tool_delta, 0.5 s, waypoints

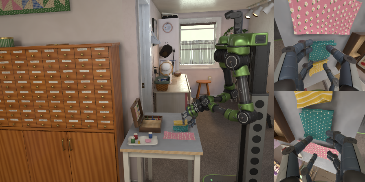R 398 720 1841, -39 92 -2, 91 39 -15, 35, tips 0 -27 145, 12 25 147, -12 26 147. L 387 721 1759, -36 92 13, -92 -38 14, 35, tips 0 26 146, 12 -25 147, -12 -26 146. Base. Camera 1595, -1 23 97, 100 4 0

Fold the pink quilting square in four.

R391443531451501504500t500500500i500501500m500500500 L606562514548498499501t500501500i500500500m500500500 B500500500
